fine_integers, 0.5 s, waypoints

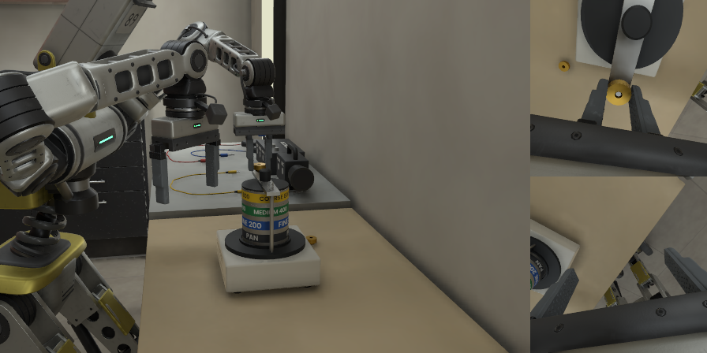R 340 -230 1053, 0 0 -100, -50 -86 0, 110. L 428 104 1013, 1 0 -100, -97 -24 -1, 28. Base. Camera 537 -1068 1298, -8 96 -26, 100 8 0
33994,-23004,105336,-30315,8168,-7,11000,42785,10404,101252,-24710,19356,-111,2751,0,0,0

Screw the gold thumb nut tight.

33998,-22983,105362,-30329,8151,2,11000,42798,10425,101224,-10204,29681,-107,40,-13,0,0
